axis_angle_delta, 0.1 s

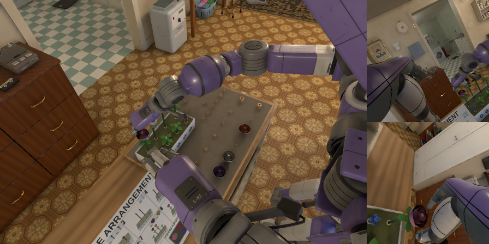R 634 133 217, 32 -17 -93, 54 84 3, 33, tips 15 14 125, 15 79 126, 7 44 73, -10 40 65. L 343 350 501, 40 -27 -88, -83 29 -47, 96, tips 15 12 123, 21 -106 124, 4 -106 125, -13 -107 122. Base. Camera 223 503 909, 33 -52 -78, -88 -46 -7

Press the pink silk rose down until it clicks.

right position: -1.2 -1.6 0.0; rotation: 0.26 0.95 0.19 0.1; gripper: 3.1; thumb: 0.0 0.1 0.0; index: 0.0 0.0 0.0; middle: 0.0 0.0 0.0; ring: 0.0 0.0 0.0
left position: 0.0 0.0 0.0
